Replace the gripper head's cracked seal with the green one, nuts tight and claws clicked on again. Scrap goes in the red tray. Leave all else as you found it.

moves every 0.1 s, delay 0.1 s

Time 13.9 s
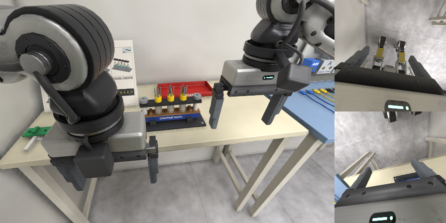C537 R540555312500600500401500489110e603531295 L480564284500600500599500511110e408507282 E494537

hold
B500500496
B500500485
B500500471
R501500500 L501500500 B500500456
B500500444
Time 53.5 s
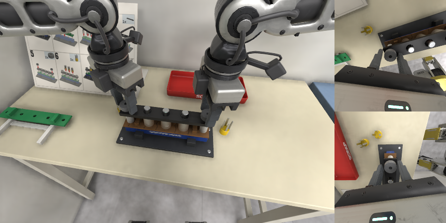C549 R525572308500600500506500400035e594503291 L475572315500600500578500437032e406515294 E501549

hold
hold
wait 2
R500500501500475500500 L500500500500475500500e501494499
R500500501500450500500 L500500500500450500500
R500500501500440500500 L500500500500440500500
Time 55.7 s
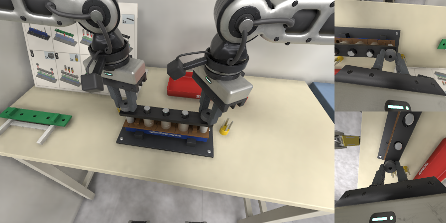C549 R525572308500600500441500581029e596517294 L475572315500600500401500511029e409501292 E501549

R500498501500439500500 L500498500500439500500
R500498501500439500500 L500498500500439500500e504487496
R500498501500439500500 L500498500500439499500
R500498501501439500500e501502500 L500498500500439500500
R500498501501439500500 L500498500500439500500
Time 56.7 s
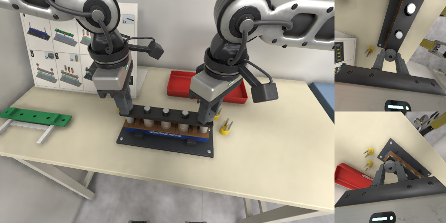C549 R525572308500600500426500433029e596521295 L475572315500600500499500400029e413492289 E501549

R500498501500501500515 L500498500500500500515
R500498501500501500512 L500498500500500500511
hold
hold
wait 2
R500500499500525500500 L500500500500525500500
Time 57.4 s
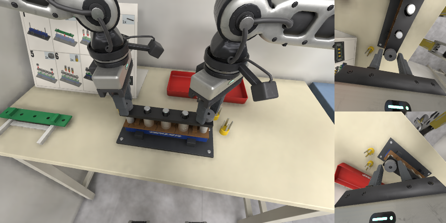C549 R525572308500600500425500434041e596521295 L475572315500600500499500400040e413492289 E501549

R500500500500550500500 L500500500500550500500
R500500500500560500500e500494499 L500501500500560500500
R500500500500560500500 L500501500500561500500
R500500500500561500500 L500500500500561500500
R500500500500561500500 L500500500500561500500e496509502
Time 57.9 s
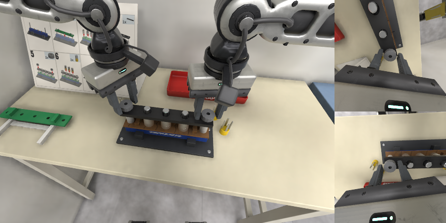C549 R525572308500600500402500518041e596519295 L475572315500600500420500440040e410499291 E501549

R500500500501561500500e501492498 L500500500501561500500
R500500500501561500500 L500500500501561500500
R500500500500561500500 L500500500500561500500
R500500500500561501500 L500501500500561500500
R500500500500561501500e500492498 L500500500500561500500e498507502
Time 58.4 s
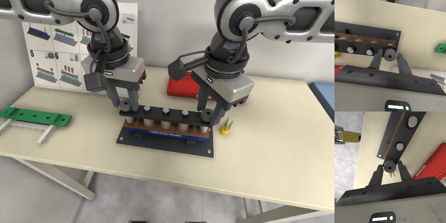C549 R525572308500600500474500596041e596516294 L475572315500600500411500546040e408504292 E501549

R500500500500561500500 L500500500500561500500
R500500500500561500500 L500500500500561500500
R500500500500561500500 L500501500500560500500
R500501500500561500500e499492498 L500500500500560500500e500506502
R500500500500560500500 L500500500500561500500
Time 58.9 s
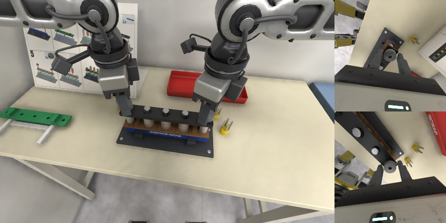C549 R525572308500600500582500557041e596512293 L475572315500600500513500599040e407508293 E501549

R500500500500560500500 L500500500500561500500
R500500500500561500500 L500501500500561500500e498506501
R500500500500561500500 L500500500500561500500
R500500499500561500500e498490498 L500500500500561500500
R500500500500561500500 L500500500500561500500
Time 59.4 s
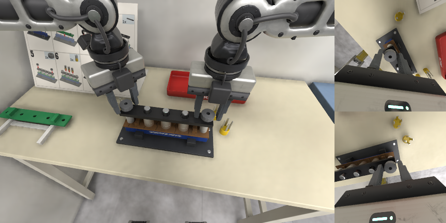C549 R525572308500600500592500461041e595508292 L475572315500600500591500542040e406512294 E501549

R500500500500561500500 L500500500500561500500
R500500500500561500500 L500501500500561500500e500505501
R500500500500557500500 L500501500500557500500
R500500500500536500500 L500500500500536500500
L500500500500513500500
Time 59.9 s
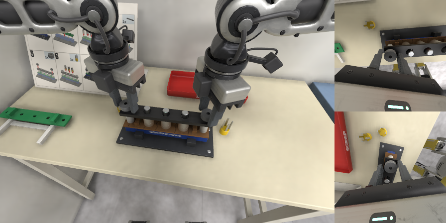C549 R525572308500600500508500400041e594504291 L475572315500600500579500439040e406515294 E501549

R500500500500502500500
hold
hold
R500500500500500500460 L500500500500500500460
hold
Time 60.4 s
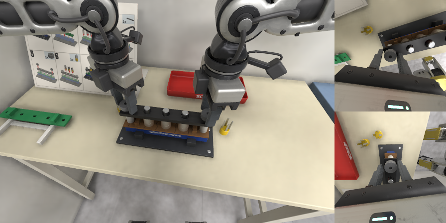C549 R525572308500600500506500400031e594504291 L475572315500600500578500437031e406515294 E501549

hold
hold
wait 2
R500500501500475500500e500501500 L500499500500475500500
R500500501500450500500 L500499500500450500500
R500500501500439500500 L500499500500440500500e502492499
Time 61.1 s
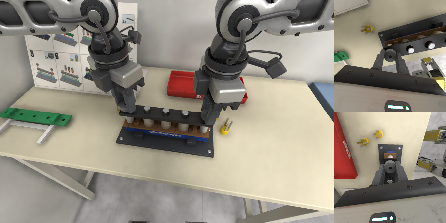C549 R525572308500600500529500404030e595505292 L475572315500600500591500458030e406514294 E501549

R500500501500439500500 L500499500500440500500
R500500501500439500500 L500499500500439500500
R500500501500439500500 L500499500500439500500e500492498
R500500501500438500500 L500499500500439500500
R500499501500438500500e500505501 L500499500500439500500
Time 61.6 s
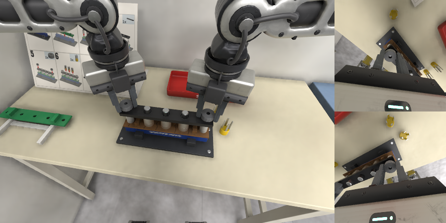C549 R525572308500600500600500496030e596510293 L475572315500600500570500571030e406510294 E501549

R500499501500439500500 L500499500500439500500
R500499501500439500500 L500499500500439500500e502490498
R500499501500439500500 L500498500500439500500
R500499501500439500500 L500498500500439500500
R500499501500439500500 L500498500500439500500e502491498
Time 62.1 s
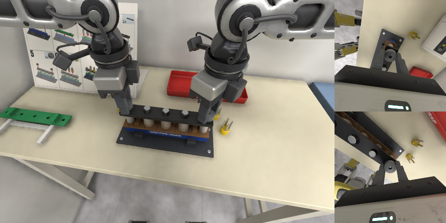C549 R525572308500600500547500588030e596514294 L475572315500600500467500594030e407506293 E501549

R500499501500439500500 L500498500500439500500
R500499501500440500500e500504501 L500498500500439499500
R500499501500440500500 L500498500500439499500e502489496
R500499501500439500500 L500498500500439500500
R500498501500439500500 L500498500500439500500
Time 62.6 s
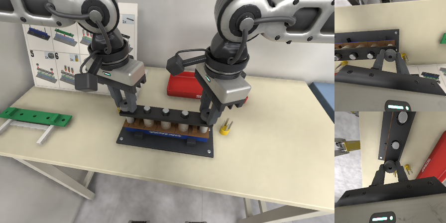C549 R525572308500600500441500581030e596517294 L475572315499600500401499511030e409501292 E501549

R500498501500439500500e500503500 L500498500500439499500e503488496
R500498501500439500500 L500498500500439499500
R500498501500439500500 L500498500500439500500
R500498501500439500500 L500497500500439500500
R500498501500439500500e501501500 L500497500500439499500
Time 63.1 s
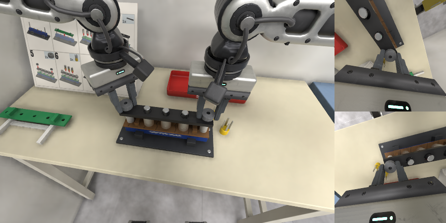C549 R525572308500600500402500482030e596520295 L475572315500600500447500415030e411496290 E501549

R500498501500443500500 L500497500500443500500e506485495
R500498501500464500500 L500497500500464500500
R500498501500486500500 L500497500500486500500
hold
hold
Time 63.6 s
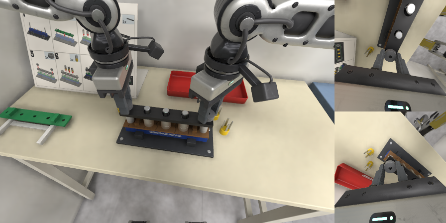C549 R525572308500600500426500433030e596521295 L475572315500600500499500400030e413492289 E501549

R500498501501501501515 L500497500500501500515
R500498501501501501511 L500497500500501500511
L500497500500500500500
hold
hold
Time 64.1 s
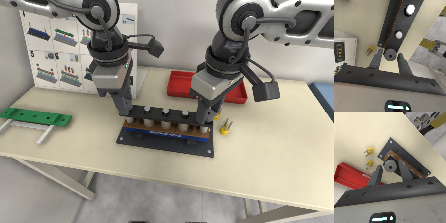C549 R525571308500600500425500434045e596520295 L475571315500600500499500400041e412492288 E501549

hold
R500500500499500500506
hold
hold
hold
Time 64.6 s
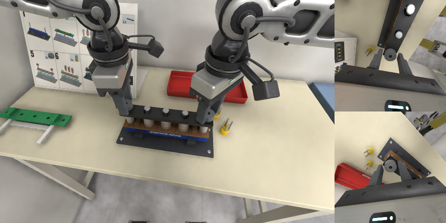C549 R525571308500600500425499434041e596520295 L475571315500600500499500400041e412492289 E501549

hold
R500500500500525500500 L500500500500525500500
R500500500500550500500 L500500500500550500500
R500500500500560500500 L500501500500560500500
R500500500500560500500 L500501500501560500500
R500500500500561500500e499493499 L500500500501561500500e495510502
